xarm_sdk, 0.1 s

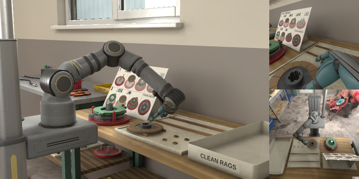R 499 -83 79, -20 69 -69, 96 27 0, 60, tips 13 -10 103, 13 87 104, 5 36 66. Base. Camera -529 -1175 460, 63 76 -17, 77 -64 0
arm.set_servo_cartesian([498.8, -82.6, 78.9, 179.9, -46.2, 105.9])
arm.set_gripper_position(630)
arm.move_thumb(12.6, -10.4, 103.3)
arm.move_index(13.2, 87.4, 104.4)
arm.move_middle(5.0, 36.4, 65.9)
base.move(0.0, 0.0, 0.0)

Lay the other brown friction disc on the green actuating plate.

arm.set_servo_cartesian([498.8, -82.4, 78.6, 179.9, -46.2, 105.9])
arm.move_thumb(12.7, -10.4, 103.4)
arm.move_index(12.2, 87.4, 104.4)
arm.move_middle(4.8, 36.8, 62.0)
base.move(0.1, 0.0, 0.0)
